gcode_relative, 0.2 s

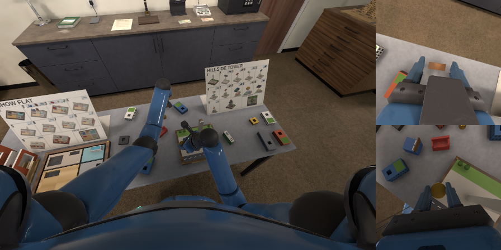R 411 24 110, 31 45 -84, 82 -57 0, 36. L 760 163 100, 53 18 -83, 32 -95 0, 66. Base. Head 0 56. Camera 101 0 741, 56 0 -83, 0 -100 0

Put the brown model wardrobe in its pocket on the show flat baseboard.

T1 G91 G1 X0.0 Y0.0 Z0.0 A0.0 B0.0 C0.0 S26.4
T2 G91 G1 X-0.5 Y-0.2 Z-15.6
